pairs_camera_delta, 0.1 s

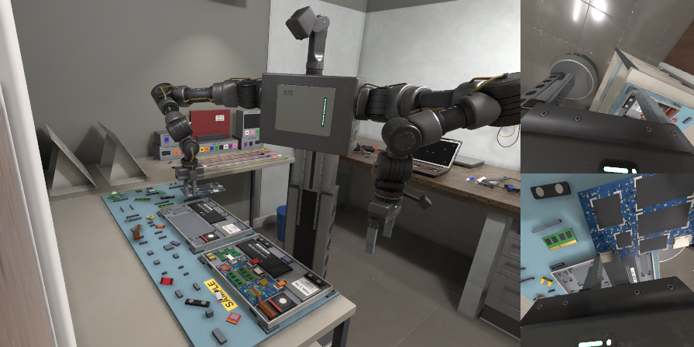R -300 85 1282, -6 94 33, 85 -13 51, 19. L 320 179 806, -5 95 31, -67 20 -71, 110. Base. Camera 570, 5 -95 -32

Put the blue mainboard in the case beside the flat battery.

R: position x=+25 y=+14 z=-41 rotation rx=+1.1 ry=-17.6 rz=-6.4 grip=-8 | L: position x=+0 y=+0 z=+0 | base forward=+0 left=+0 turn_left=+0.0
